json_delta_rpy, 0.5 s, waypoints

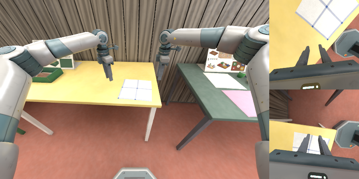R 698 -182 138, -1 0 -100, -100 7 1, 36. L 685 182 138, -1 -1 -100, -76 -64 2, 40. Base. Head 0 41. Camera 141 0 507, 75 0 -66, 0 -100 0

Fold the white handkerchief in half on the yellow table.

{"right": {"position": {"x": 7.2, "y": 53.9, "z": -56.4}, "rotation": {"roll": 0.3, "pitch": 0.0, "yaw": -2.4}}, "left": {"position": {"x": 36.8, "y": -79.0, "z": -54.8}, "rotation": {"roll": 0.9, "pitch": -0.8, "yaw": -36.9}}, "base": {"forward": -0.2, "left": -0.2, "turn_left": 0.0}, "head": {"pan": -0.2, "tilt": 0.0}}
